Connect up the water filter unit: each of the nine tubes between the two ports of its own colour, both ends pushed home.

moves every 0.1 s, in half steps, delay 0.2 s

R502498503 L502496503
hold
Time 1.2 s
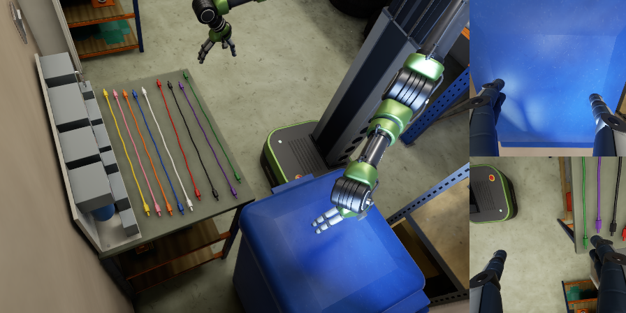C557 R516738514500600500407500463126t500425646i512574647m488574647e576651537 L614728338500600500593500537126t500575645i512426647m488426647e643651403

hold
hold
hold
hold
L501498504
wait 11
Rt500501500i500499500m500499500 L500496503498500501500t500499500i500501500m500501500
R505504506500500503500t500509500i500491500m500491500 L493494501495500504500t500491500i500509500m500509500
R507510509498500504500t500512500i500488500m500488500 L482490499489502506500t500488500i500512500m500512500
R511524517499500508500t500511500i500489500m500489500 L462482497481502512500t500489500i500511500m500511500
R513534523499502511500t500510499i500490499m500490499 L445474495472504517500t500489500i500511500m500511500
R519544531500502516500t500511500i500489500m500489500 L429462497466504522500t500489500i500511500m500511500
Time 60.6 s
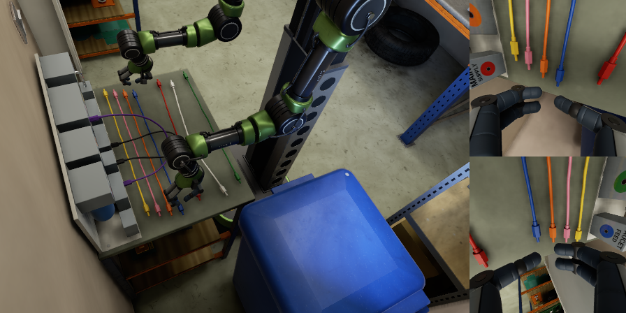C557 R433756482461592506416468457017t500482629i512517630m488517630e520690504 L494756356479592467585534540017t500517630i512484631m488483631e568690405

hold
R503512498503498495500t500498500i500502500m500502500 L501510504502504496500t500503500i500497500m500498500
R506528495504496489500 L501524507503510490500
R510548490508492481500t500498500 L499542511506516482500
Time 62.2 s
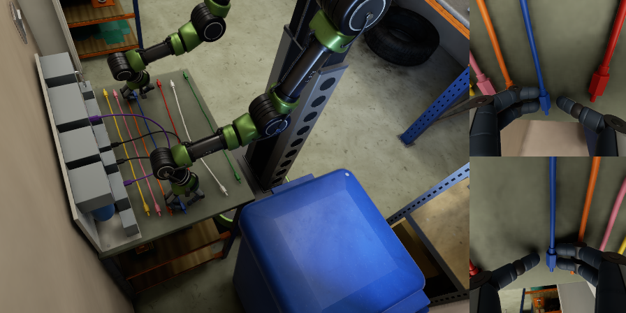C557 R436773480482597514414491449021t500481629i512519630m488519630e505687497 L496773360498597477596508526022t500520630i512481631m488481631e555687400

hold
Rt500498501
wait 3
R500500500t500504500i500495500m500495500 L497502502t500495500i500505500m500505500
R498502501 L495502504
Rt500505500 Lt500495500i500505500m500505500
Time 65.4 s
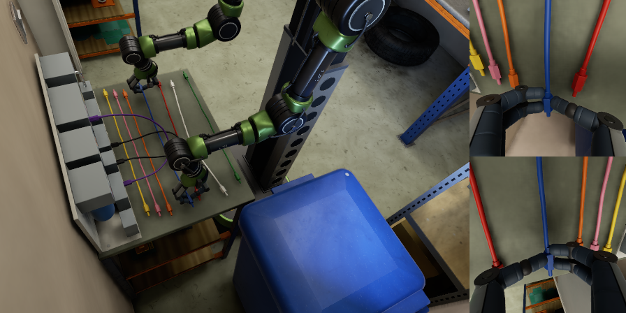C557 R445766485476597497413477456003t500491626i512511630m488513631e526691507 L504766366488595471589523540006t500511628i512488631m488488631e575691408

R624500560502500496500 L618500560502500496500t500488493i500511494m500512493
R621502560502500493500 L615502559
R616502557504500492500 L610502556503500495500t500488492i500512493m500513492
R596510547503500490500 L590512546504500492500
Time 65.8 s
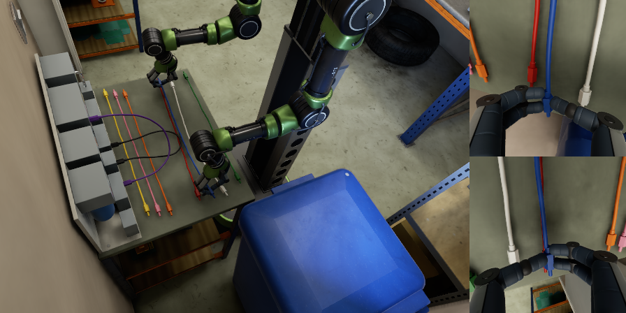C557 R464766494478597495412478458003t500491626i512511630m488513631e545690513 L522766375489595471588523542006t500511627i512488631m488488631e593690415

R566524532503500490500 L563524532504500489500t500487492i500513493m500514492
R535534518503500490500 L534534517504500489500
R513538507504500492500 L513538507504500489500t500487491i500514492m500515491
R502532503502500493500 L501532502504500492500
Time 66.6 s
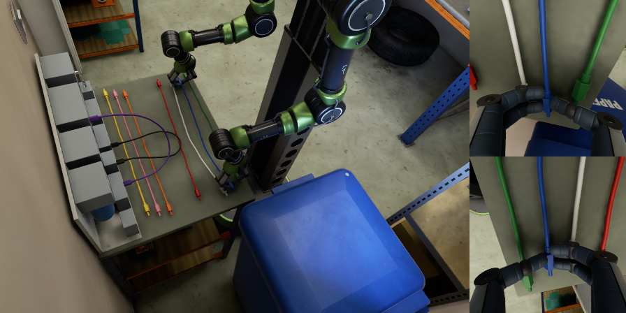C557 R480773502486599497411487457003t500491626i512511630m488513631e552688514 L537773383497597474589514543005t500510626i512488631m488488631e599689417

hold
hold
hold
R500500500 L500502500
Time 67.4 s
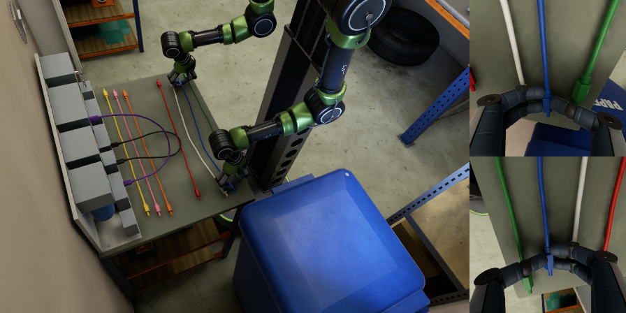C557 R480773502486599497411487457003t500491626i512511630m488513631e552688514 L537773383497597474589515543005t500510626i512488631m488488631e599689417

hold
Lt500481485m500520486
hold
Rt500514490i500487491m500484490 Lt500486490i500513491m500515490
Rt500502499i500497497m500495496 Lt500498499i500503497m500504496
Rt500492503i500505500m500502499 Lt500506503i500496500m500496499
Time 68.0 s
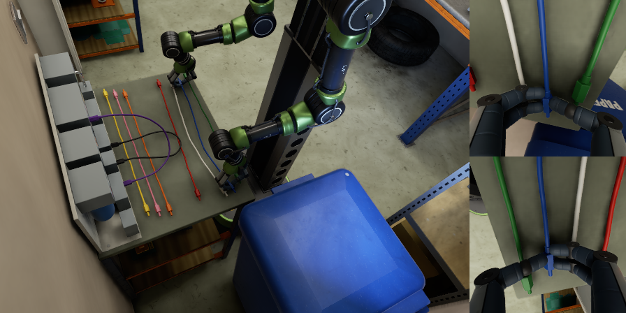C557 R480773502486599497411487457003t500491626i512511630m488513631e551688514 L537773383496597474589515543005t500510626i512488631m488488631e599689417

Rt500491503i500506500m500503499 Lt500508503i500495500m500495499
Rt500491504i500507501m500504500 Lt500508503i500495500m500495500
Rt500495502i500503501m500503500 Lt500504502m500495501
Rt500499500m500501500 Lt500501501i500497501
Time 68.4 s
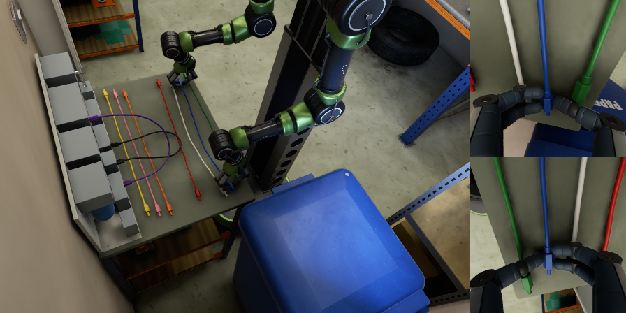C557 R480773502486599497411487457015t500483629i512516630m488516630e551688514 L537773383497597474589515543016t500517629i512484630m488485630e599689417

Li500500501
Li500501500m500499500
Rt500501500
hold
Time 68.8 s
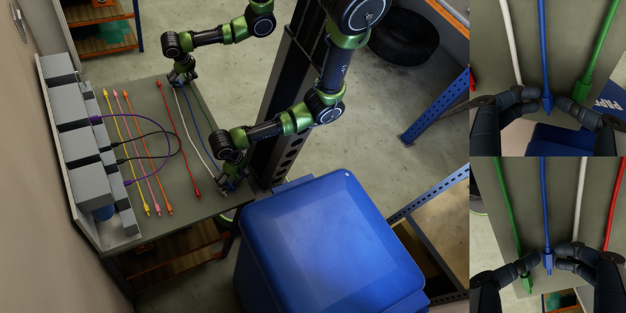C557 R480773502486599497411487457017t500482629i512517631m488517630e551688514 L537773383497597474589514543018t500518629i512482631m488482631e599689417

R500496500 L500498500
R500478500498500504500 L500480500498500504500m500501500
R497456500499500508500 L499458498496500511500
R479436493498500514500 L483436491494500518500
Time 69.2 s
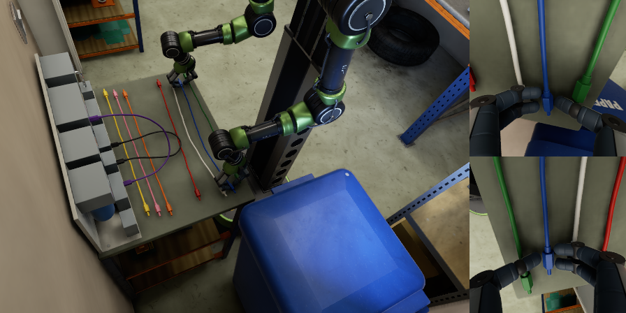C557 R480772502486599497411486457017t500482629i512517631m488517630e552688514 L536773383496597474589515543018t500518630i512483631m488482630e599689417

R456430483499502521500 L461428480492500522500m500501500
R420440469500502526500 L426438461490498523500
R391456459503502526500 L398454445490498523500
R369470450503502523500 L378468436490498520500
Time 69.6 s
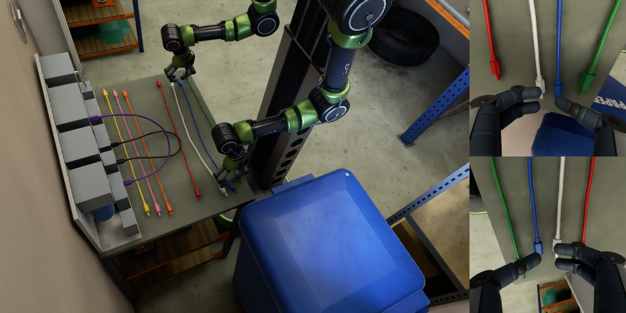C557 R474762500476597497412477458017t500483629i512517631m488517630e553688515 L531762380486595470587526542018t500518630i512483631m488483630e602688419

R360476448505504519500 L370476432492500516500
R358482446507504515500 L367482431495500509500
R360486448510504510500 L369486430498500504500
R362488448511504507500 L370488432500500497500
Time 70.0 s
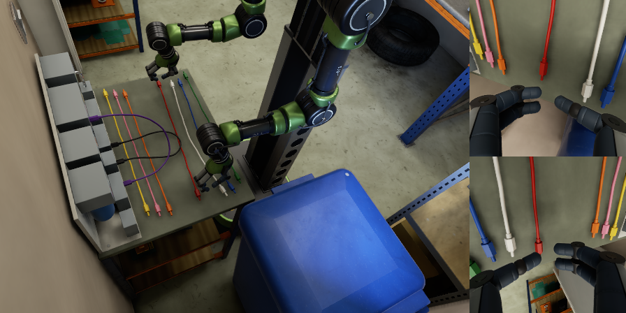C557 R452758491466594499415468459017t500483629i512517631m488517630e538691511 L511758369478591466584536541018t500518630i512483631m488483630e588691413

R366490450511502504500 L374490434502500496500
R384492456510502500500 L391490443501500494500
R410492466509502498500 L416492454502500496500
R446494479 L449494474502500496500
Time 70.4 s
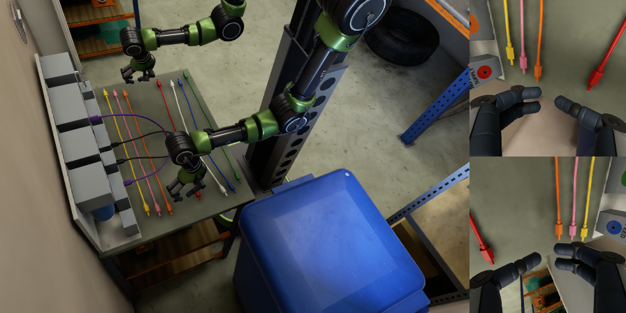C557 R430757483463593506415469458017t500483629i512517631m488517630e516690504 L491757358480592467584534542018t500518630i512483631m488483630e566690404

L477494487
hold
R500496500500500500500
hold
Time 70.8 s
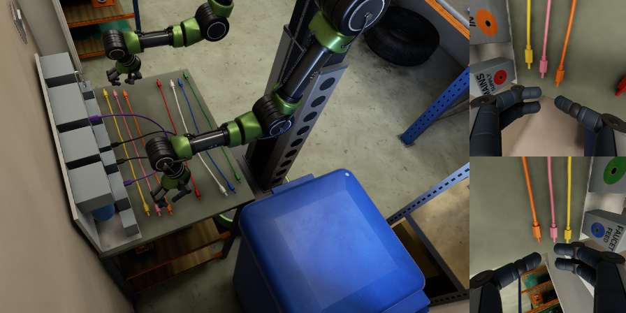C557 R423756481464593508414471458017t500483629i512517631m488517630e508688500 L484756355481593468585532542018t500518630i512483631m488483630e558688401

L500500500
hold
hold
hold
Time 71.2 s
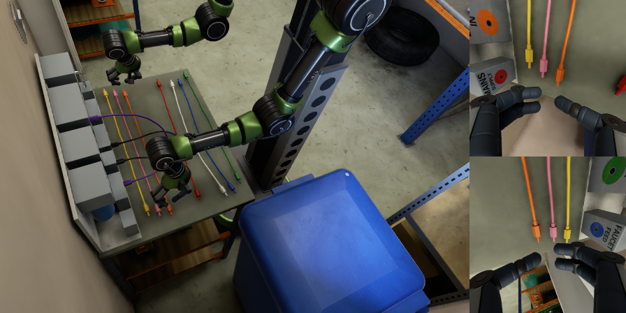C557 R423756481465593508414471458017t500483629i512517631m488517630e508688500 L484756355481593467585532542018t500518630i512483631m488483630e558688400

hold
hold
hold
R504500502 L503498500
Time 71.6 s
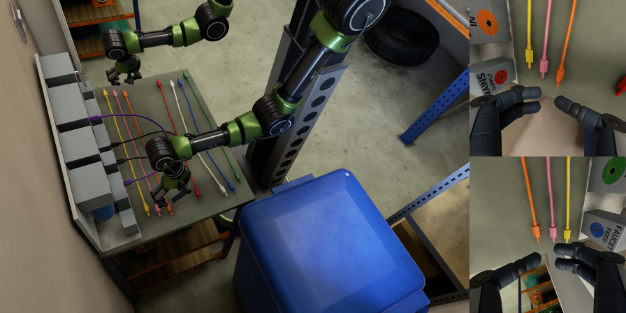C557 R423756481464593508414471458017t500483629i512517631m488517630e508688500 L484756355481593467585532542018t500518630i512483631m488483630e558688401

hold
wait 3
R504510499502496496500t500497500i500502500m500502500 L501510504502504496500t500502499i500498500m500498500
R506526495505490491500 L501522507503508490500
R509544493509484483500 L500540513506516482500t500502500
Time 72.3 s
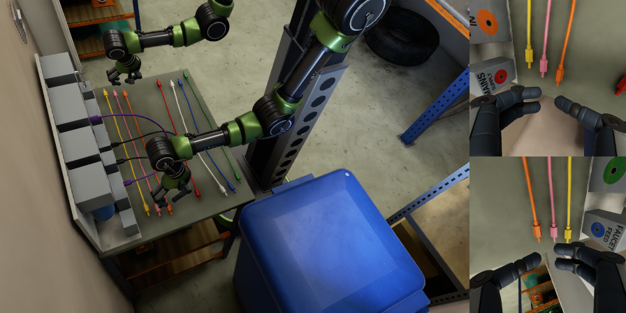C557 R424756481465593508414471458017t500482629i512517631m488517630e508688500 L484756355481593467585532542018t500518630i512483631m488483630e558688400

R510558490511480479500 L500552516509520475500
R510562490511478476500 L498558517511522471500
R511562489511480476500 L500556516511522471500
R509554493508486484500 L501552512508516478500
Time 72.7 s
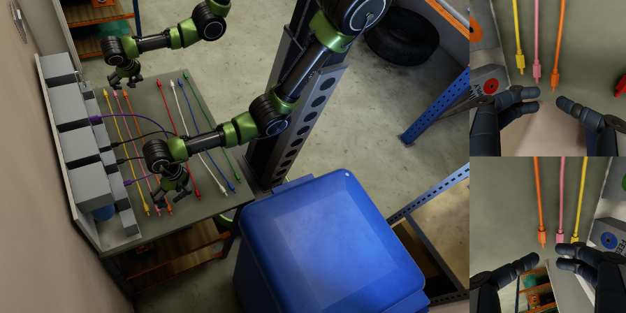C557 R425763480472596510416481450021t500480629i512519631m488519630e502686497 L484763357488595472591522536022t500520630i512481631m488481630e551686398

R508544497505492491500 L505546509504510486500
R506528501 L511532507
L518518506
L514508504
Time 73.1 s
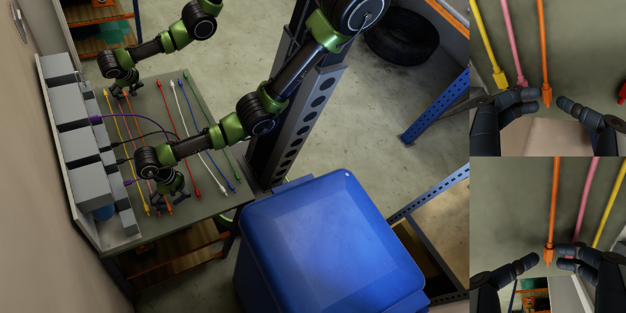C557 R426772479480597513419491443022t500480629i512519631m488519630e496683494 L484771358497597477595510528022t500520630i512481631m488481630e544683396

L507506502
hold
L500504500
hold
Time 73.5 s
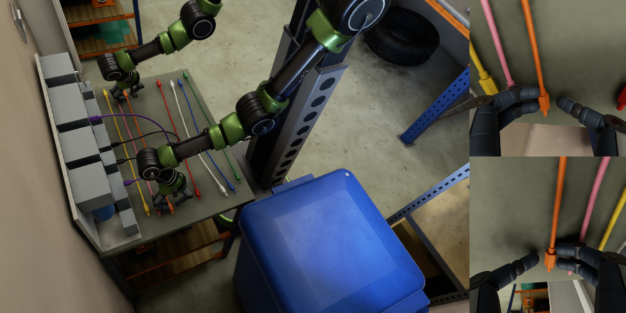C557 R426773479480597513419491442021t500480629i512519631m488519630e496683493 L486773359497597477596509528022t500520630i512481630m488481630e544683396

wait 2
R499502498t500505501i500495500m500495501 L498502501t500495500i500505500m500505500
R497504500t500505500m500495500 L497502500
Ri500495500m500495500 Lt500495500i500505500m500505500
Rt500505501i500495500m500495500 Lt500496500i500505500m500505500
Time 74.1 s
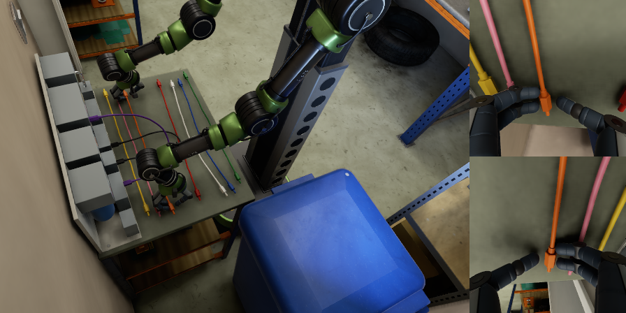C557 R426773479480597513419491442017t500482629i512517631m488517631e495683493 L486773359498597477596509528018t500518629i512483631m488483630e544683396

Ri500495500m500495500 Lt500498500i500501500m500505500
Rt500499500i500500499m500495500 Lt500501500i500499500m500505500
Rt500504497i500496498m500497498 Lt500496498i500504498m500503498
R501502502t500515490i500488493m500489493 Lt500486491i500512494m500510494
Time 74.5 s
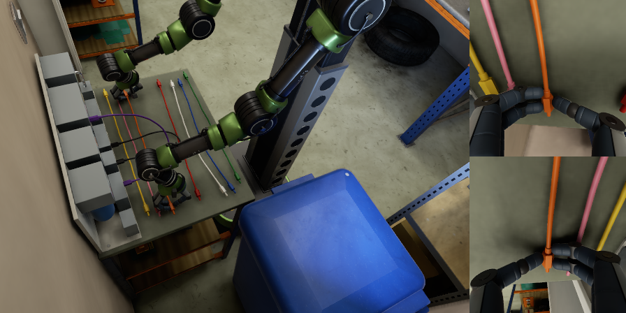C557 R426773478480597513419491442009t500486630i512513631m488513631e495683493 L485773359498597477596509528010t500514629i512486631m488488631e543683396

R501494502498500501500t500524482i500481489m500483489 L500490503498502501500t500478483i500518489m500516489
R503482500497500502500t500524480i500480487m500480487 L500478503498502504500t500477481i500519488m500519487
R503472500495498504500t500522482 L501468504498502507500t500480484i500519488
R503466500t500520484 L502466503t500482486i500518489m500519487
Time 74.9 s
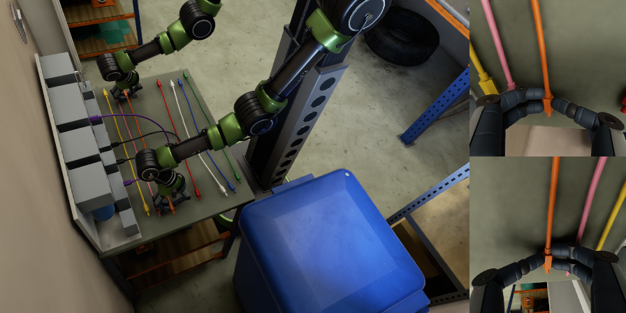C557 R426773478479597513419490442004t500490626i512512631m488513631e496683494 L485773359497597477596509528005t500510626i512488630m488488631e544683396

R503472500498498504500 L504474502t500485490i500515491m500516490
L503484500500500503500t500486491i500514492m500514491
hold
hold
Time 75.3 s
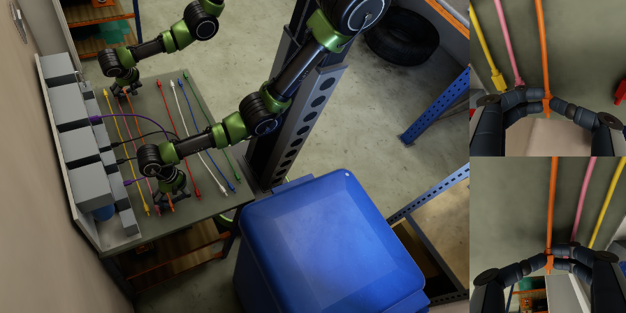C557 R426769478478597511420488442004t500491626i512512631m488513631e499685495 L485769359494597476596512527005t500510626i512488630m488488631e548685398

hold
hold
hold
hold
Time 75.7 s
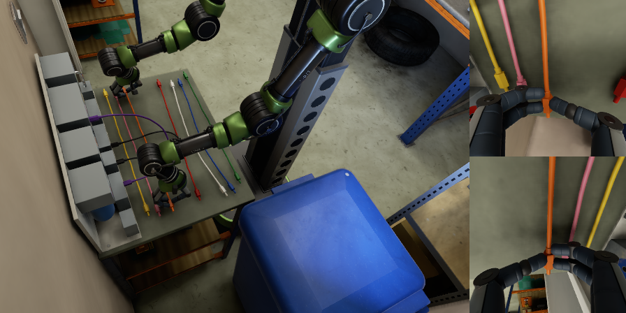C557 R426768478477597511420488442004t500491626i512512631m488513631e500685495 L485768359494597476595513527005t500510626i512488630m488488631e548685398

hold
R523496510494502499500 L521498511501500504500
R547492521490502500500 L544494521505498509500
R581486538483504501500 L578488538508498517500
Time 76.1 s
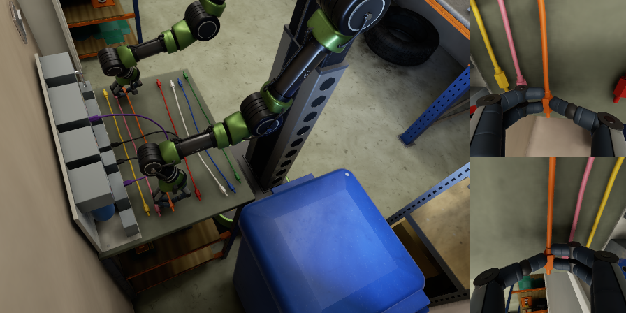C557 R426768478477597511420488442004t500491626i512512631m488513631e500685496 L485768359494597476595513527005t500510626i512488630m488488631e549685398

R609480551477504500500 L602482549513496523500
R627474558473502501500 L618476560514498524500
R633468556473498501500 L621468563514502524500t500484490i500516491m500516490
R617446542478486507500 L601446560509514524500t500482487i500517489m500518488
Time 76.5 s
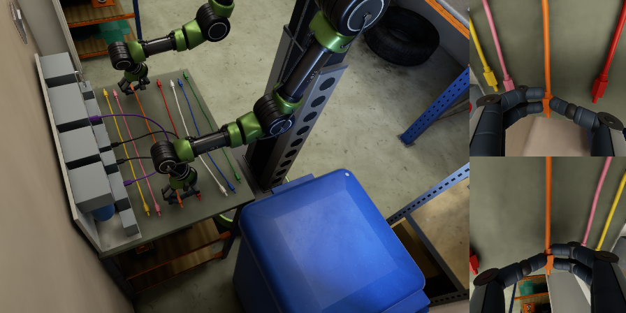C557 R438766484477597502419482445004t500491626i512512631m488513631e519690505 L496767365485597480594520529005t500510626i512488630m488488631e569690406

R595424524483474514500 L575424556500526523500t500480485i500519488m500520487
R569406507488464520500 L546406548493536521500m500520486
R552400495490458523500 L529400543489542519500
R545400483493454523500 L520404535488544517500
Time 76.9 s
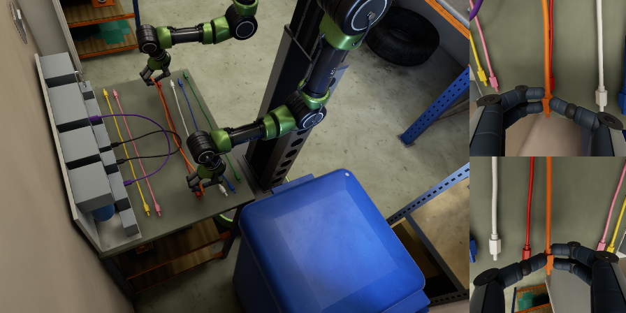C557 R456758490474596488424472441004t500491626i512512631m488513631e542690512 L511758375471595486592531523005t500510626i512488630m488488631e591690415

R542404472493454523500 L515414529490548516500
R544410455495452522500 L512432519493548513500
R545420437495452519500 L509450511496550511500t500483487i500517489m500518488
R548428422496452518500 L505470503501550507500t500486491i500514492m500515491
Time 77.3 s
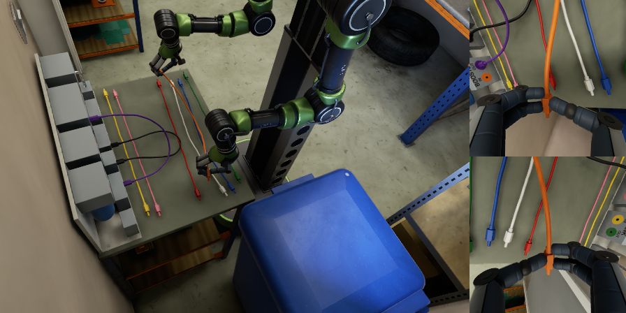C557 R463742487466591476445460426004t500491626i512512631m488513631e554687518 L514743381459591489591541497005t500510626i512488630m488488631e602688419

R548436412495454517500 L503482498502552506500
R547440404494454518500 L502490493505552503500
R545442401491454517500 L499494493507552505500
R540442395491452517500 L493498491507552505500
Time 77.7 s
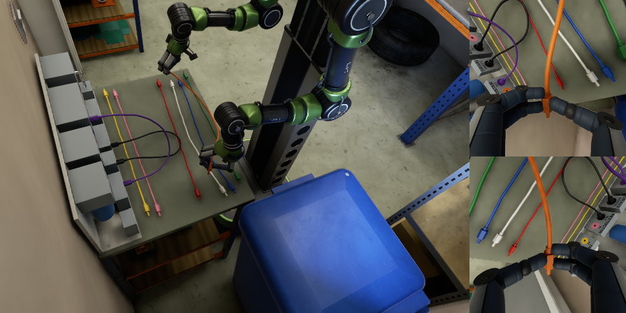C557 R470730474465587465470454416004t500491626i512512631m488513631e556686527 L515738381454589501585545472005t500510626i512488631m488488631e604687421

R535442389491452515500 L486504488507550505500
R523442377491454515500 L472514484508550504500
R511446369491456512500 L460522481508548504500
R495450361491458512500 L444532478510546503500
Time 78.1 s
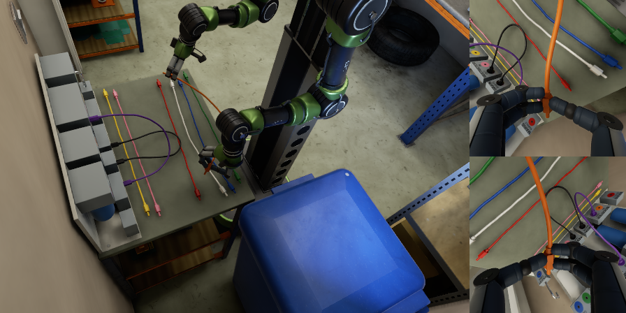C557 R477721457467582453497449414004t500491626i512512631m488513631e548687531 L514737380454587518573548452005t500510626i512488631m488488631e599688422

R484454357493460508500 L432538475510542503500
R474458357495464507500 L423544474512538503500
R470460358499466506500 L419546472511534501500t500484489i500516490m500517489
R464464360501468504500 L416548474511532501500t500482487i500518489m500519488
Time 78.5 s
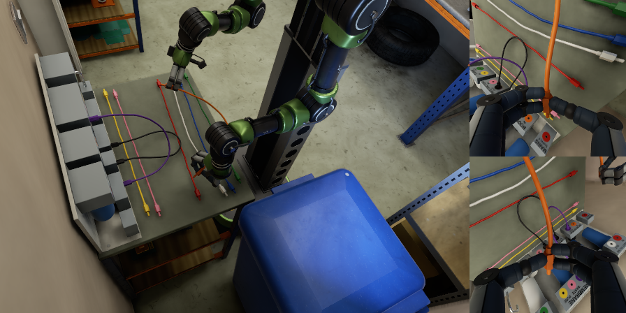C557 R476713435475578443520447418004t500491626i512512631m488513631e536690518 L505743377459585534558552438005t500510626i512488631m488488631e587691415

R458468363505468503500 L413548474510532503500t500480485i500519487m500520486
R446478370511470501500 L409550478507530505500
R435488378516470498500 L406548480503526508500
R423502393522472493500 L402546485500522510500
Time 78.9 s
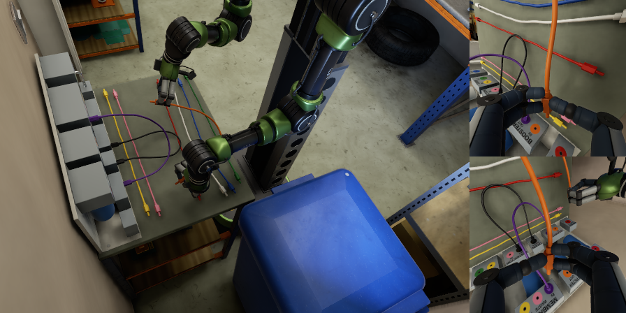C557 R470708412483579440535448422004t500491626i512512631m488513631e524690497 L491751373466582546545557432005t500510626i512488630m488488631e572691405

R416514406527476489500 L403542487499518511500
R413522426530480486500 L410536492496512511500
R419526442532484485500 L422530495494508512500
R432524459529488485500 L438522498495506509500
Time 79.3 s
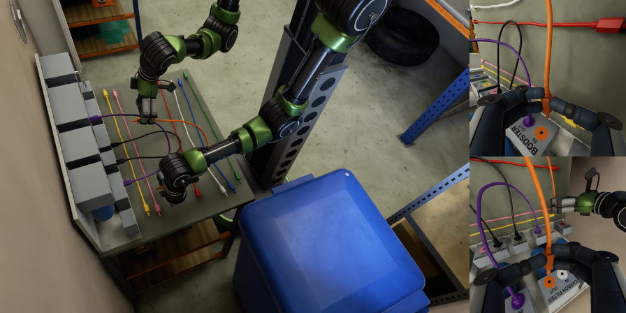C557 R458709395495586449545457422004t500491626i512512631m488513631e510683476 L476758370468580551533560427005t500510626i512488630m488488631e559688398

R448518472524492486500 L454516500496504508500
R470510485517494489500 L473508501497502505500
R486504496508498494500 Lt500483487i500517489m500518488
Lt500486490i500514491m500516490
